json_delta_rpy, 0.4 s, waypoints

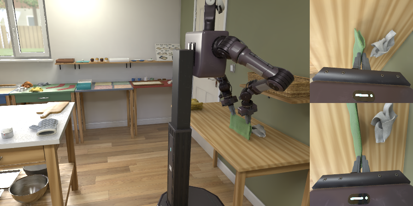R 335 -96 146, 27 13 -95, 96 -5 27, 4. L 338 89 145, 27 -31 -91, 96 7 26, 4. Base. Camera -589 -1359 676, 21 94 -27, 98 -22 0

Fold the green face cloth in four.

{"right": {"position": {"x": -4.0, "y": 2.3, "z": -13.1}, "rotation": {"roll": -0.1, "pitch": 0.2, "yaw": 0.0}, "grip": 0.00}, "left": {"position": {"x": -3.4, "y": 3.2, "z": -13.0}, "rotation": {"roll": 0.5, "pitch": 0.4, "yaw": -0.2}, "grip": 0.00}, "base": {"forward": 0.0, "left": 0.5, "turn_left": 0.0}}
